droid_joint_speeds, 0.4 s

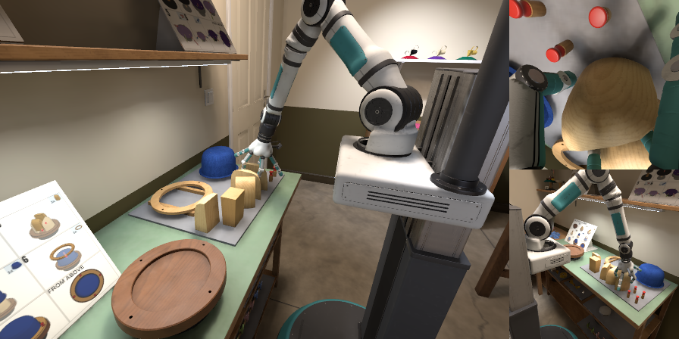R joints 32 39 117 34 13 -154, 510 -243 888, 26 -1 -97, 2 100 0, 78, tips 0 -47 146, 113 -36 129, 28 38 147, -28 38 147, -113 -36 129. Torso joints 767. Base. Camera 167 740 1349, 30 -86 -40, -94 -34 2

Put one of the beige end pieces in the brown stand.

[0.00, 0.00, 0.00, 0.01, 0.00, -0.01, 0.69, 0.000, 0.034, 0.000, 0.000, 0.000, 0.000, -0.021, -0.030, 0.000, 0.021, -0.030, 0.000, 0.000, 0.000, 0.000, 0.000, 0.000, 0.000, 0.000]
